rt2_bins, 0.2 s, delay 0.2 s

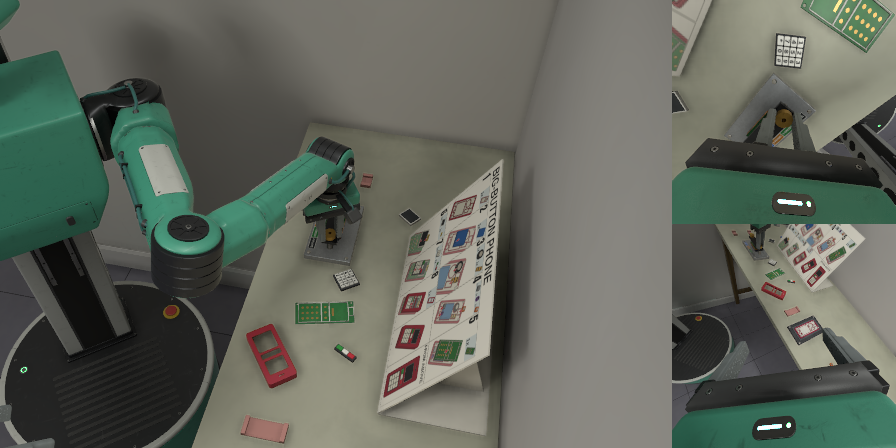R 593 -58 297, -12 79 -61, 83 42 37, 110. L 298 535 62, 0 1 -100, -14 -99 0, 24. Base. Camera 1100 133 1126, -58 30 -76, 46 89 0

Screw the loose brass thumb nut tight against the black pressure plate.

0 128 128 128 128 128 128 0 128 128 128 128 128 148 175 128 128 128
